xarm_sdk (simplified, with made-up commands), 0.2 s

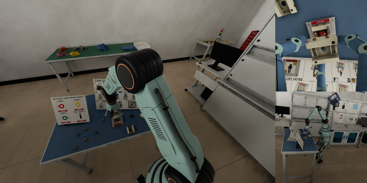R 477 80 129, 1 0 -100, 85 52 1, 66, tips 0 -40 147, 36 20 146, -35 21 146. Base. Camera 41 164 748, 61 -41 -68, -56 -83 0
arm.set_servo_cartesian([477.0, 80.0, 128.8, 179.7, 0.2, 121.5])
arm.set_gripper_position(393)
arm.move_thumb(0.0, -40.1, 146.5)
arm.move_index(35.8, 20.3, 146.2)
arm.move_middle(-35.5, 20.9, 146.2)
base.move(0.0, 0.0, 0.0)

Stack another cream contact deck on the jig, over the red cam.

arm.set_servo_cartesian([478.9, 77.5, 125.8, 179.7, 0.2, 122.0])
arm.set_gripper_position(303)
arm.move_thumb(0.0, -34.5, 144.7)
arm.move_index(28.8, 16.5, 145.6)
arm.move_middle(-29.1, 17.2, 145.2)
base.move(0.1, 0.0, 0.0)
